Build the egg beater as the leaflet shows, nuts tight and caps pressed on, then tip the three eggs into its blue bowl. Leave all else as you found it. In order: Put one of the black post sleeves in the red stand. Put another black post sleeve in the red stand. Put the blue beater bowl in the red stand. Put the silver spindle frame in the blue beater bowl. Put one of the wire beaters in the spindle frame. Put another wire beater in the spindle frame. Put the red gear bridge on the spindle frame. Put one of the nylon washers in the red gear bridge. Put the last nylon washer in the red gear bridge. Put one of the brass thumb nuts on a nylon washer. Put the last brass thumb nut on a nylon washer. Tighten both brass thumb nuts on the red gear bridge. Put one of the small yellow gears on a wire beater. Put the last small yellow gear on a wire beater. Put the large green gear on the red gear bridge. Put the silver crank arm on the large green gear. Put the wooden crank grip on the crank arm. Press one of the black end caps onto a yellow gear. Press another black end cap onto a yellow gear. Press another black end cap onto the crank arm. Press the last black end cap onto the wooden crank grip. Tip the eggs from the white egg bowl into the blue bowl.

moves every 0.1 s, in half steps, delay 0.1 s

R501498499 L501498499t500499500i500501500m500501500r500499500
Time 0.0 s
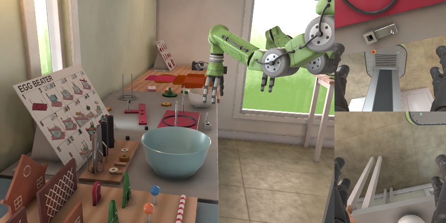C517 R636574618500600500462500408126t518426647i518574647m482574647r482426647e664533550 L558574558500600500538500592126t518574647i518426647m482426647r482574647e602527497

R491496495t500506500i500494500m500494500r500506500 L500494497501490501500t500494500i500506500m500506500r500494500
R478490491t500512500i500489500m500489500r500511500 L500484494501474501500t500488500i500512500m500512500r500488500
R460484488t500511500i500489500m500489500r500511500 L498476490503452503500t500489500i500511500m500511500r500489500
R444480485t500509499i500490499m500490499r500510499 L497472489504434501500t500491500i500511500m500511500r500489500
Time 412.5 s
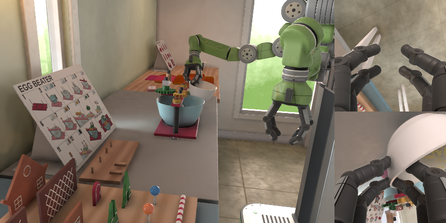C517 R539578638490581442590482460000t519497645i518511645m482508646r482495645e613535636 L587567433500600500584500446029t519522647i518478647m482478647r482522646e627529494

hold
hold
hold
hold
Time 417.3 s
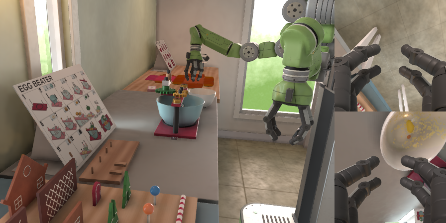C517 R542571645494596471539475411030t519478646i518523646m482523647r482477646e613533633 L587567433500600500584500446029t519522647i518478647m482478647r482522646e627529494

R516464482531572480500
R516466482529568486500
R513468485524556492500
R511476488515540495500
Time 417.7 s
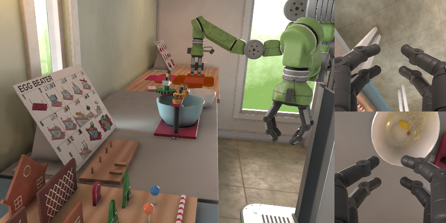C517 R545564642498600494489494401030t519478646i518523646m482523647r482477646e615528626 L587567433500600500584500446029t519522647i518478647m482478647r482522646e627529494

R507486493508520497500
hold
hold
hold
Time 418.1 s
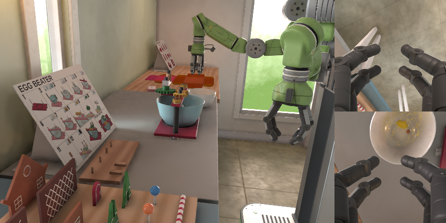C517 R546562640499600500476500403030t519478646i518523646m482523647r482477646e616527623 L587567433500600500584500446029t519522647i518478647m482478647r482522646e627529494

hold
hold
R503498503
hold
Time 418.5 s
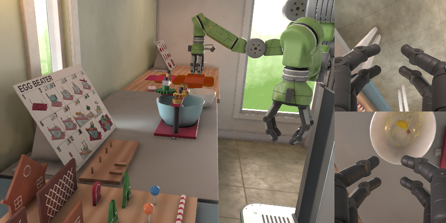C517 R546562640500600500476500403030t519478646i518523646m482523647r482477646e616527623 L587567433500600500584500446029t519522647i518478647m482478647r482522646e627529494

hold
R504500501
hold
hold
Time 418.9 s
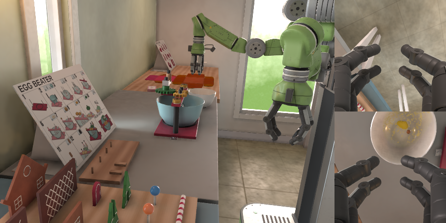C517 R546562641500600500476500403030t519478646i518523646m482523647r482477646e616527623 L587567433500600500584500446029t519522647i518478647m482478647r482522646e627529494

hold
hold
hold
hold
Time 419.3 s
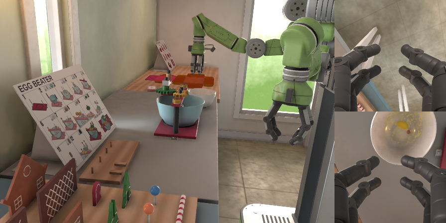C517 R546562641500600500476500403030t519478646i518523646m482523647r482477646e616527623 L587567433500600500584500446029t519522647i518478647m482478647r482522646e627529494

hold
hold
hold
hold
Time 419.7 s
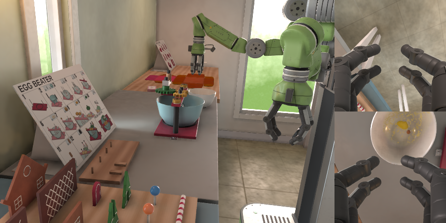C517 R546562641500600500476500403030t519478646i518523646m482523647r482477646e616527623 L587567433500600500584500446029t519522647i518478647m482478647r482522646e627529494

hold
hold
hold
hold
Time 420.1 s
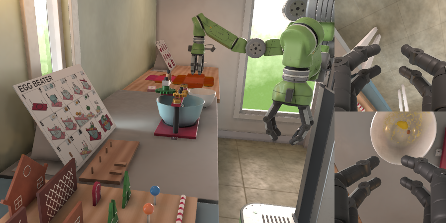C517 R546562641500600500476500403030t519478646i518523646m482523647r482477646e616527623 L587567433500600500584500446029t519522647i518478647m482478647r482522646e627529494

done
